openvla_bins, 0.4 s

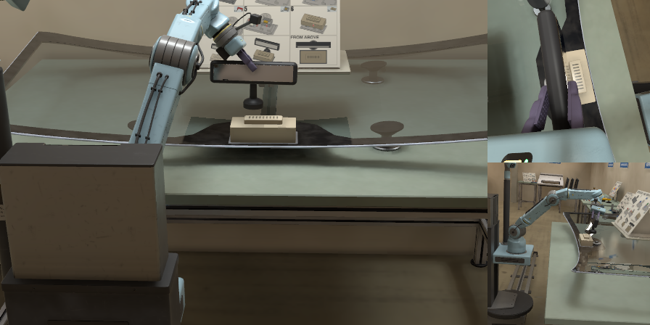R 22 -250 2066, 66 75 8, -10 19 -98, 27. Base. Camera 1632, -1 -93 -38

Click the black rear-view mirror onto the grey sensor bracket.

150 144 158 129 126 127 65 128 128 128
